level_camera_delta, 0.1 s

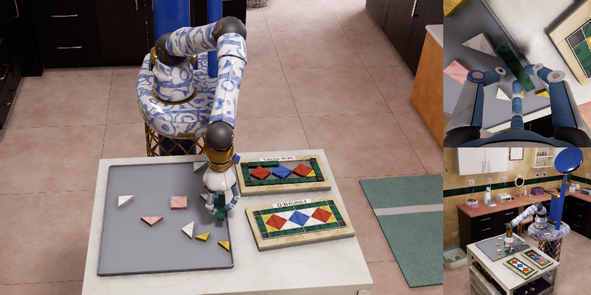R 6 1129 1190, 0 100 0, 47 0 -88, 26, tips 0 -20 146, 20 11 147, -17 10 146. Base. Camera 2001, 1 61 79, 100 -1 0

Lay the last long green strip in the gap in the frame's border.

R537499538500525500485t500503499i494496498m504498499 B500500500
